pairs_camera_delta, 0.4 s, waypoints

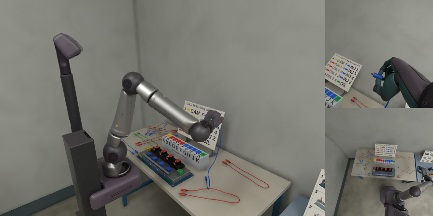R 239 74 992, 24 39 89, 49 -84 23, 2, tips 18 34 106, 18 58 108, 6 45 63, -10 43 56, -22 42 51. Base. Camera 903, -4 -95 -32

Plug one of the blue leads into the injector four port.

position x=+1 y=-161 z=-58 rotation rx=+4.1 ry=-0.6 rz=-10.1 grip=-2 thumb thumb_x=+0 thumb_y=+8 thumb_z=-4 index index_x=+2 index_y=-8 index_z=-5 middle middle_x=+0 middle_y=+0 middle_z=+0 ring ring_x=+0 ring_y=+0 ring_z=+0 little little_x=+0 little_y=+0 little_z=+0 | base forward=+0 left=+0 turn_left=+0.0
